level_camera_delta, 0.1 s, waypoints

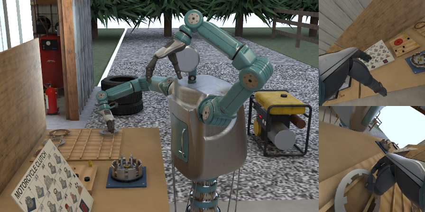R -274 747 2020, 5 99 -15, 35 -16 -93, 5, tips 18 32 107, 18 60 108, 7 43 70. L 18 280 1336, 0 100 0, 95 0 33, 96, tips 15 12 123, 21 -106 124, 4 -106 125. Base. Camera 776, 0 28 96, 100 0 0

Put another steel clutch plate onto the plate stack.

R509479462500501500495t500502498i501495498m500500501 L501500500500500500500
